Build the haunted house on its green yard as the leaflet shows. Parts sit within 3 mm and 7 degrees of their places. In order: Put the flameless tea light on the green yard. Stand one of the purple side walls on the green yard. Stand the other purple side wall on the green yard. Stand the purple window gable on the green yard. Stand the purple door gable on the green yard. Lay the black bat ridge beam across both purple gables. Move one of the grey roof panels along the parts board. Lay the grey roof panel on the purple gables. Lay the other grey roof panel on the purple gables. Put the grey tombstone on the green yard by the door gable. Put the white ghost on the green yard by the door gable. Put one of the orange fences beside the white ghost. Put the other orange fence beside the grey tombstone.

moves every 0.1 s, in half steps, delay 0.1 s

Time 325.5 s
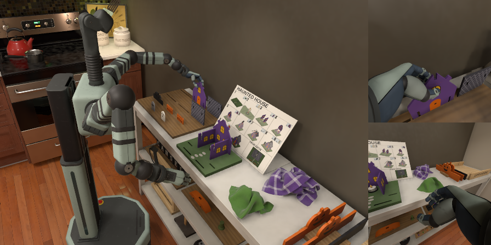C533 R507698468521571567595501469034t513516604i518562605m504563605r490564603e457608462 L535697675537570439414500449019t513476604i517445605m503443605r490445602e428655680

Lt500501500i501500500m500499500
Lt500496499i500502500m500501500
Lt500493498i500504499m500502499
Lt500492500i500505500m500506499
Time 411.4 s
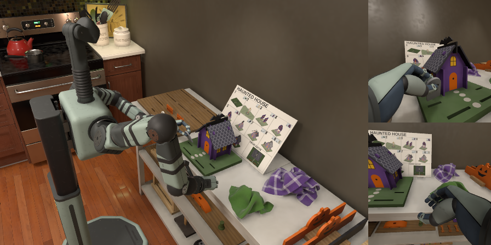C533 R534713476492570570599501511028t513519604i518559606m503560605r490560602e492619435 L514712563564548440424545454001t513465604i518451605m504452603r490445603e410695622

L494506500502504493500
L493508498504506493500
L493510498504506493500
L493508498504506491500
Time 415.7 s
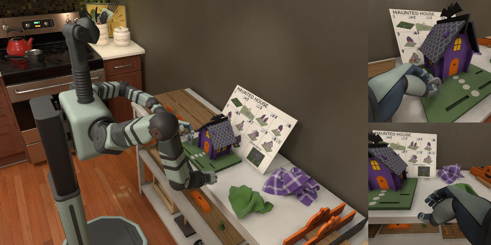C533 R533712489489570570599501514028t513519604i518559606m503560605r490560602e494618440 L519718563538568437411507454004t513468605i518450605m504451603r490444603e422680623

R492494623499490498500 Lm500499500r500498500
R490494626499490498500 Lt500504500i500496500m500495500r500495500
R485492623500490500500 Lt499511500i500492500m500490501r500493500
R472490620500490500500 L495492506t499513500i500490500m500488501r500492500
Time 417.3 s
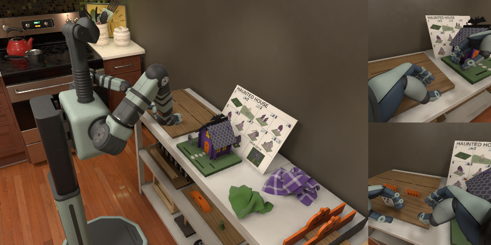C533 R493704582469571564591501542028t513519604i518559606m503560605r490560602e483608507 L478712599538569438413504451028t512481604i518441605m504440605r490440602e375668636

R451498606500490500500e497536547 L403496584
R465508610500490500500e522558541 L403500584499498504500
R478518606502492499500e536578539 L403502584
R489526586502494499500e531580535 L411502580501498504500
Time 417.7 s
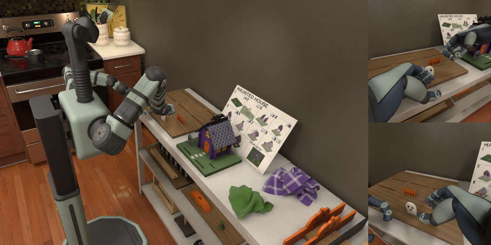C533 R483705605464571561587501549028t513519604i518559606m503560605r490560602e480615518 L457711617537570439414502449028t512481604i518441605m504440605r490440602e353660629

R494528564500496500500e521570529 L419502573501498504500
R495522535500496500500e516550518 L440502553
R499516511e512530507 L461500532
Re507518504 L483500513
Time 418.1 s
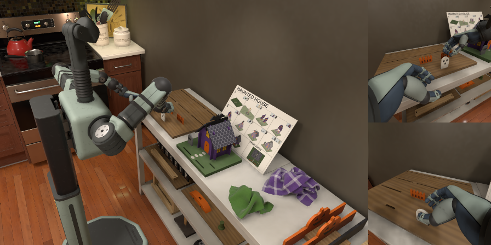C533 R482710618462571560585502552028t513519604i518559606m503560605r490560602e485629523 L441712631537571439414501449028t512481604i518441605m504440605r490440602e342655623

hold
L499498498
L499498498500498500500
hold
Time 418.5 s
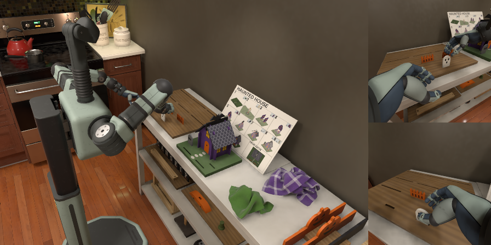C533 R482711618462571560585501552028t513519604i518559606m503560605r490560602e486630523 L440712632537571439414500449028t512481604i518441605m504440605r490440602e341654622

hold
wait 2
R501500496 L501498496
R500500494
R500498494 L501498496
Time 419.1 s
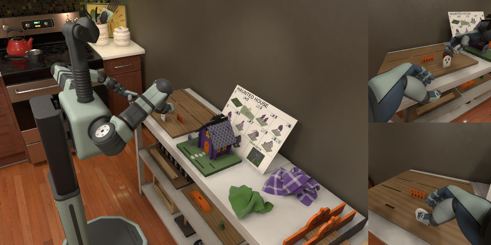C533 R482711618462571560585501552028t513519604i518559606m503560605r490560602e486630523 L440712632537571440415500448028t512481604i518441605m504440605r490440602e341654622

L501498496
hold
hold
R498506499t500502500i500495499m500497500r500496500
R496514501t500504500m500495500r500495500
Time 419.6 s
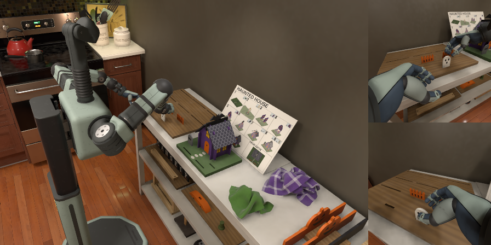C533 R482711617462571560585501552028t513519604i518559606m503560605r490560602e487630523 L441712631537571440415500448028t512481604i518441605m504440605r490440602e341654622

R495524504i500496500
R493528506501500498500t500501500i500499500m501500500e503532512
R493526504t500506499i500496500m500499500e509536508
R497518503t500502500i500499500m500499500e509530504
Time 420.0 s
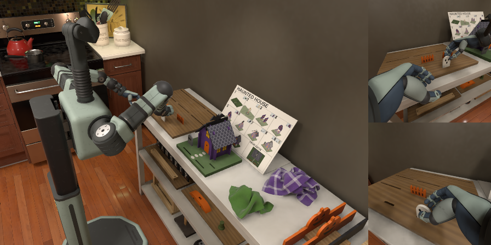C533 R481716618463571560585501552020t513522604i518555605m503556605r490555602e487634525 L441712631537571440415500448028t512481604i518441605m504440605r490440602e341654622

Rt500504499i500497499e507520502
R499500498t500498501i500502500
Rt500499500
hold
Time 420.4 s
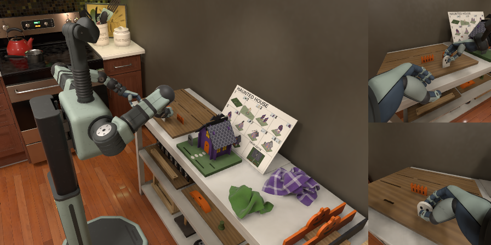C533 R481718619463571560585500552017t513524604i518554605m503555605r490555602e488638525 L441712631537571440415500448028t512481604i518441605m504440605r490440602e341655622

Rt500505500i500497500m500496500
Rt500507500i501496499m500494498
Rt500507500i501495499
Rt501508499i500495499m500494498
Rt501508499m500495499
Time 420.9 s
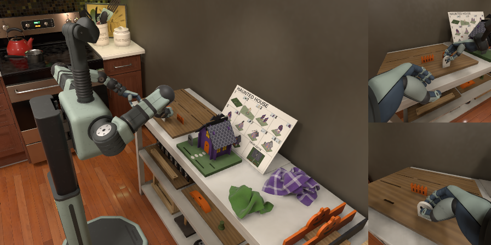C533 R481718619463571560585500552007t513531604i518550604m503549603r490555602e488638525 L441712631537571440415500448028t512481604i518441605m504440605r490440602e341655622

Rt501507499i499496500m500495499
Rt501510497i500495499m501495498
Rt501513496m501494498
Rt501515495i500494498m501493497
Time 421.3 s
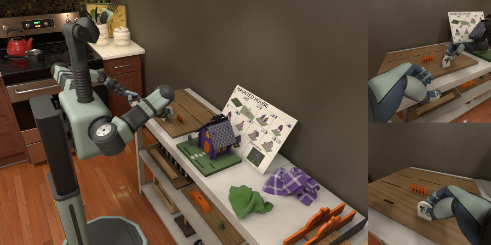C533 R481718619463571560585500552002t513533604i518548605m504548604r490555602e488638525 L441712631537571440415500448028t512481604i518441605m504440605r490440602e341655622

Rt500515494
Rt500516494
Rt500516493
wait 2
R499494496
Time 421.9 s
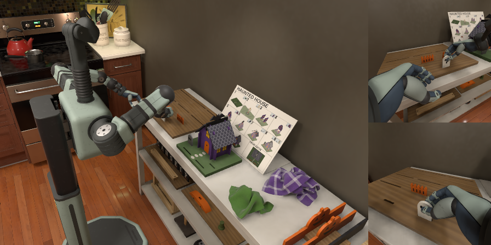C533 R481718619463571560585500552001t513534604i519548605m504548604r490555602e488638525 L441712631537571440415500448028t512481604i518441605m504440605r490440602e341655622

R499488496
R502476491
R505464480502500499500
R513458452505500496500
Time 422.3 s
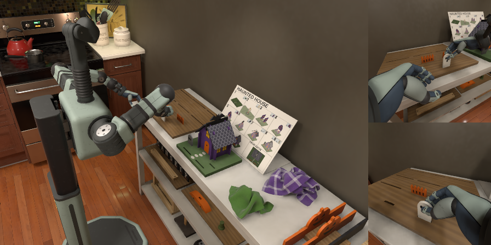C533 R481715618463571560585500552001t513534604i519548605m504548604r490555602e488636524 L441712631537570440415500448028t512481604i518441605m504440605r490440602e341655622

R520458426509500495500
R533466399510498493500
R542476384510498493500
R548486378512498492500
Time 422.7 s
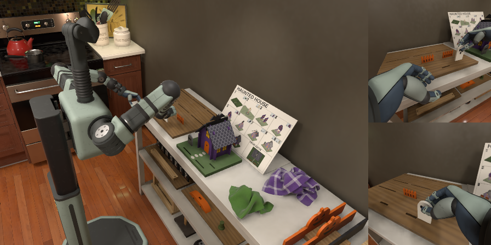C533 R487707602466568564585493552001t513535604i519548605m504548604r490555602e494627513 L441712631537570440415500448028t512481604i518441605m504440605r490440602e341655622

R552492377514498492500
R556498378512498492500
R559502379512498492500
R559502379514498490500
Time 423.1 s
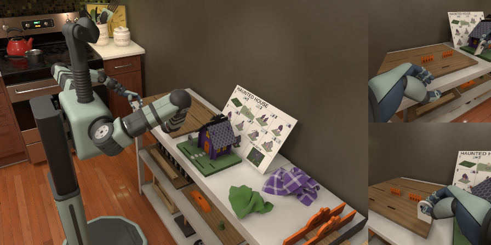C533 R499706576469564570584484552001t513535604i519549605m504548604r490555602e505626491 L441712631537570440415500448028t512481604i518441605m504440605r490440602e341655622

R559502379514498490500
R559502379514498492500
R559502379514496492500
R559502379512496490500
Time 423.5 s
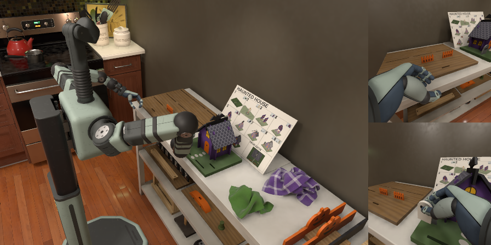C533 R512706552472559576582474550001t513535604i519549605m504548604r490555602e510634464 L441712631537571440415500448028t512481604i518441605m504440605r490440602e341655622

R561504380512498490500
R565504388514498492500
R572504394512498492500
R577508407512498492500
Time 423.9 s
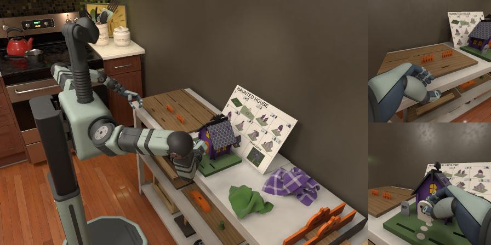C533 R526707527475553581579463549001t513535604i519549605m504548604r490555602e506640442 L441712631537571440415500448028t512481604i518441605m504440605r490440602e341655622

R578512423510500493500
R565518444509500495500
R544520464505500496500
R522520481503500497500
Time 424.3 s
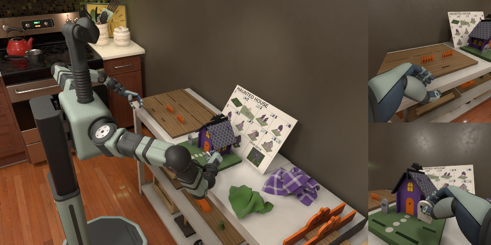C533 R541710513476548584577456546001t513535604i519549605m504548604r490555602e504648435 L441712631537571440415500448028t512481604i518441605m504440605r490440602e341655622

R507512494
R498506501
hold
hold
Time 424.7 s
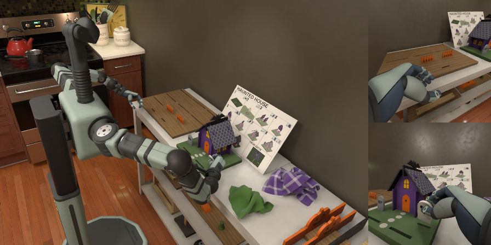C533 R543713512477547585577455546001t513535604i519549605m504548604r490555602e505653435 L441712631537571440415500448028t512481604i518441605m504440605r490440602e341655622

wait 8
R496500499
R496504499503500497500
R496506499504500493500
R496508499506500492500
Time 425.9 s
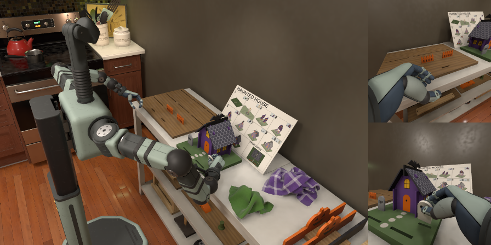C533 R543713512477547585576454546001t513535604i519549605m504548604r490555602e505654436 L441712631537571440415500448028t512481604i518441605m504440605r490440602e341655622

R496510499508498491500
R496510499
R496508499503500497500
R496504499
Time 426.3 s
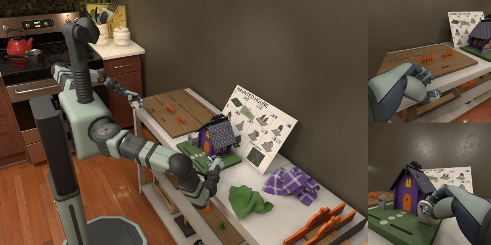C533 R542715512479545587573448544001t513535604i519549605m504548604r490555602e506659437 L441712631537571440415500448028t512481604i518441605m504440605r490440602e341655622

R495504497
R494504495
R494504493
R494502495498500501500
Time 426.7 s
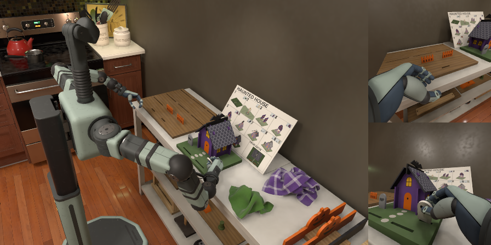C533 R542716512479544587573448544001t513535604i519549605m504548604r490555602e506660437 L441712631537571440415500448028t512481604i518441605m504440605r490440602e341655622

R497502497497500505500
R502498499493500510500
R507498502490500517500
R511496503489500520500
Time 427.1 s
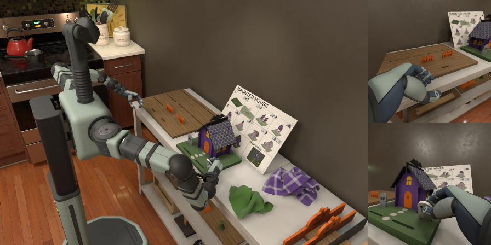C533 R541717511478545586575452545001t513535604i519548605m504548604r490555602e506658436 L441712631537571440415500448028t512481604i518441605m504440605r490440602e341655622

R511496503487500520500
R511496503487500518500
R511498503488500518500
R511498503489500520500
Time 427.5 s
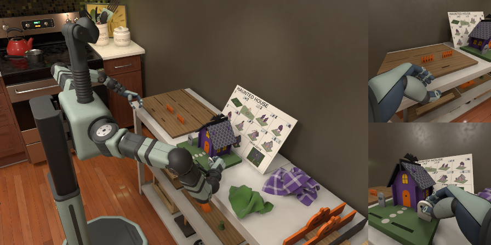C533 R544716512471549582581467549001t513535604i519548605m504548604r490555602e506652437 L441712631537571440415500448028t512481604i518441605m504440605r490440602e341655622

R511498503487500518500
R510496505486500517500
R505496509482500511500e501470510
R501496512478500502500e501460516
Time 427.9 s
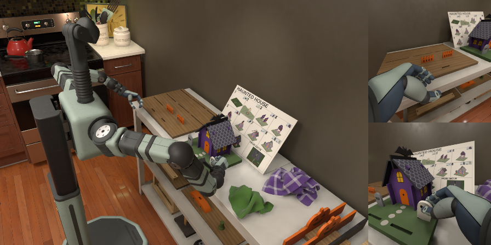C533 R546716513464552577584483551001t513535604i519549605m504548604r490555602e506647439 L441712631537571440415500448028t512481604i518441605m504440605r490440602e341655622

R499496511476500496500
R495500512479500493500
R495500512481502493500
R496504507484502494500
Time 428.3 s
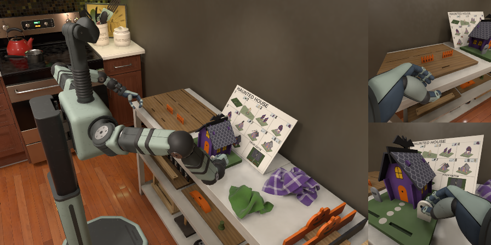C533 R546716516464564568584490553001t513535604i519549605m504548604r490555602e506639443 L441712631537571440415500448028t512481604i518441605m504440605r490440602e341654622

R497506505491500496500
R496508501
R498506501
R498506499
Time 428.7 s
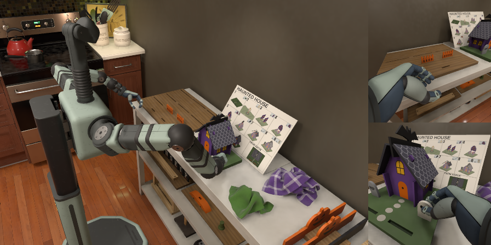C533 R546718517466570563584492553001t513535604i519549605m504548604r490555602e506635446 L441712631537571440415500448028t512481604i518441605m504440605r490440602e341654622

hold
hold
hold
hold
hold
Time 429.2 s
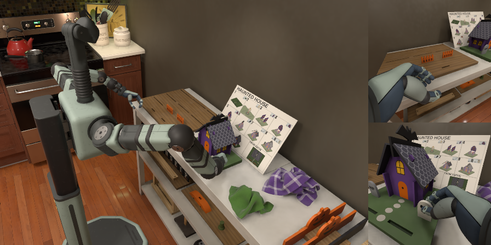C533 R546718517467570564584492553001t514535604i519549605m504548604r490555602e507636446 L441712631537571440415500448028t512481604i518441605m504440605r490440602e341654622

Rt499502499i500496499m500496498 L516496498r500501500
Rt500501500i500499500m500499500 L538496495t501495500i499502500m500501500
Rt500499500i500501500m500501500r500501500 L571494492t501500500i499500500
L597490491t501497500i500501500
Ri500502500m500501500r500502500 L618488485t500501500
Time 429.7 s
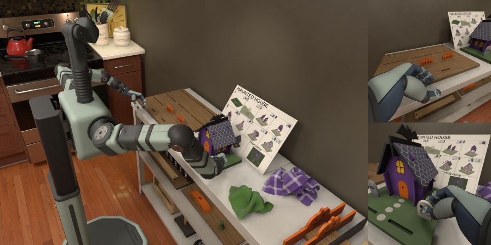C533 R545718517467570563584492553003t514533605i519549605m504548604r490555602e507636447 L448712631537571440415500448024t513479604i517442605m504441605r490441602e347657626

Rt500500499m500501500r500502500 L625488479
Rt500496500i500505500m500505500r500505500 L627488472
Rt499488500i500508500m500510500r500507500 L627488470e621532523
R500492494t499486500i499509500m500511501r500509500 L624492468
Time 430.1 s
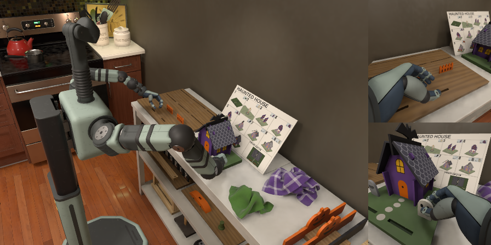C533 R546719517466570563584492553006t514532604i519552605m504550604r490558602e507636447 L475710628537571439414500448025t513479604i518442605m504441605r490441602e368663635

R502486487t499490500i499506500m499507501r500505500 L617502466
R505474476i499502500m499502501r500501500 L593510469
R505464465 L565520473
R487460454498500501500r500498500 L532520482
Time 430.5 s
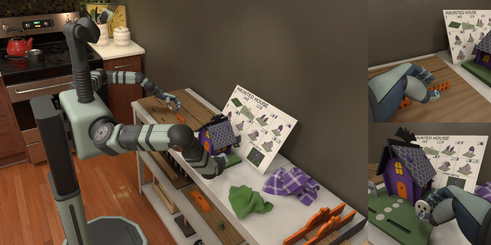C533 R547716514466570563584492553028t513520604i518560605m504560605r490565602e505634445 L500710622536571440414500448025t513480604i518442605m504441605r490441602e391668636

R466464445499500502500r500497500 L510518491
R442476436497500503500r500497500
R423492428497502505500r500497500 L498504499
R410504426495502506500
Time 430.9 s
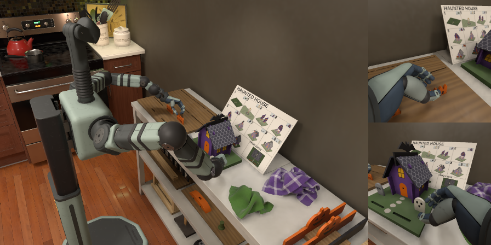C533 R541709503466570563585494553028t513519604i518560605m503560606r490562603e498627437 L504714619537571440415500448025t513480604i518442605m504441605r490441602e396670635

R407512429495500506500e472470489 L498500499
R410514434497498505500e492472517
R417512443497500505500e503482524
R438508459497500505500e501490512
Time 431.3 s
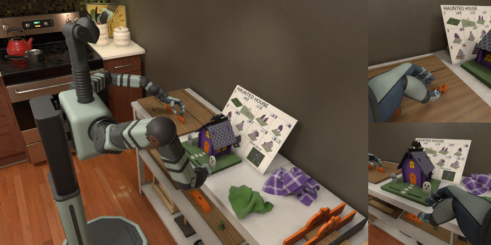C533 R522711488464570561585498552028t513519604i518559605m503560606r490561602e492620434 L504714619537571440415501448025t513480604i518442605m504441605r490441602e397670635

R461506474
R479504485
hold
hold
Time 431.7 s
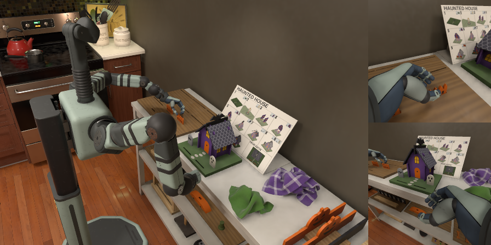C533 R513713481463570561586500552028t513519604i518559605m503560606r490561602e491618435 L504714619537571440415501448025t513480604i518442605m504441605r490441602e397670635

hold
hold
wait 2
L496498501
hold
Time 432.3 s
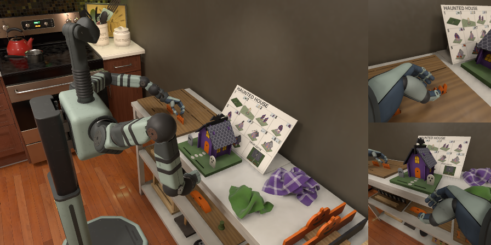C533 R513713481463570561585501552028t513519604i518559605m503560606r490561602e491618435 L504714619537571440415500448025t513480604i518442605m504441605r490441602e396670635

hold
hold
L498506501499500498500t500498500i500502500m500503500r500503500
L499516498t500499500i499500500m499500500r500504500
L501528496t500493499i500503500m500501500
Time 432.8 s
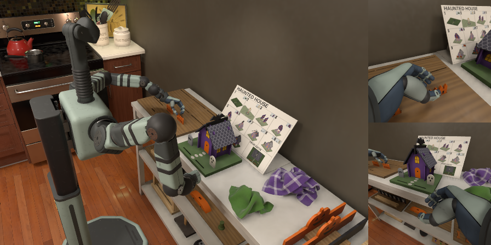C533 R513713481463570561585501552028t513519604i518559605m503560606r490561602e491618435 L504714620537571440415501448025t513479604i518442605m504442605r490441602e396670635

L501532496t500499500i500502500m500502500r500501500
L501528498t500499500i500501500m500501500r500501500
L501520498502500499500t500494498i500504499m500503499
R498498499 L499510498t500500501i500501500m500502500
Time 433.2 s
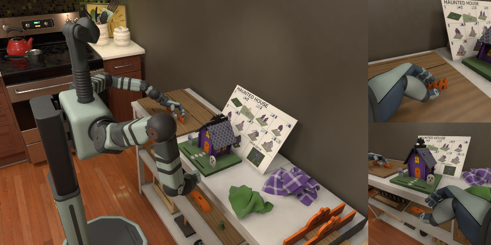C533 R513713481463570561585501552028t513519604i518559605m503560606r490561602e491618435 L505720619537571440415501448019t513476604i518445605m503444605r490445602e397673635

Lt500496500i500502500m500501500
Lt500504502i500499501
Lt500502500
Lt500496500i500503500m500504500
Lt501491499i500505499m500505499
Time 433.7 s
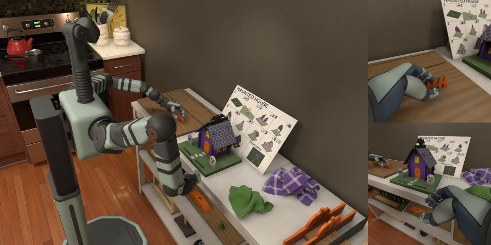C533 R513712481463570561585501552028t513519604i518559605m503560606r490561602e491618435 L505722619537571440415502448017t513476604i518445605m503445605r490445602e398674634

Lt500492500i500505499m500505499
Lt501491499i500505499m500506498
Lt501493499i500505499m500505498
Lt501491498i500505499m500505499
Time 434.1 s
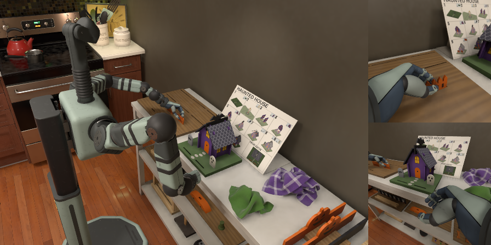C533 R513712481463570561585501552028t513519604i518559605m503560606r490561602e491618435 L505722619537571440415501448003t513467604i518451605m503451604r490445602e397674634

Lt501487495i500506498m500505498
Lt501485495m501506498
Lt501485494m501507496
Lt500485494
Lt500484493
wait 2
L498494501
L498488499
L498476494499500498500
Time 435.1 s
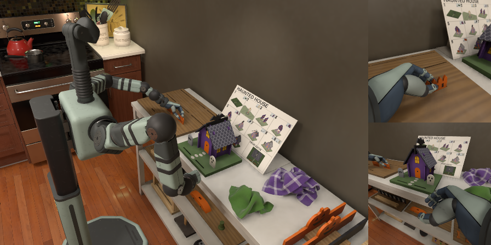C533 R513713481463570561585501552028t513519604i518559605m503560606r490561602e491618435 L505722619537571440414501448001t513465604i518451605m504452604r490445602e397673634

L496464485
L489460462501500496500e484498502
L484460436502500491500
L478466410505502488500
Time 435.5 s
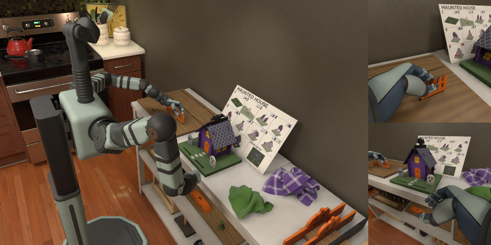C533 R513712481463570561585501552028t513519604i518559605m503560606r490561602e491618435 L504715615539570440415503448001t513465604i518451605m504452604r490445602e396672635

L477470390504502486500
L480478381504502484500
L490482380504502484500
L507490379504502484500e546538485
